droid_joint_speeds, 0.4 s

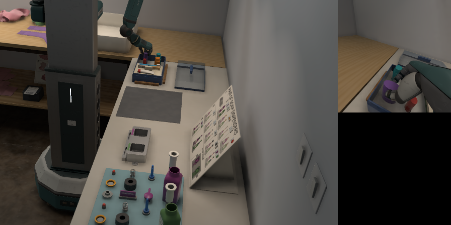R joints 56 73 124 -62 43, 324 -333 80, 48 1 -88, 2 -100 0, 9, tips 17 30 124, 16 63 125, 7 45 62. Torso joints 839. Base. Camera -1959 -567 1026, 86 2 -51, 8 -99 10

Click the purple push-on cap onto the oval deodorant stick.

[0.00, -0.03, 0.03, -0.03, 0.00, 1.00, 0.000, 0.000, 0.000, 0.000, 0.000, 0.000, 0.000, 0.000, 0.000, -0.001, 0.000, 0.000, 0.000]
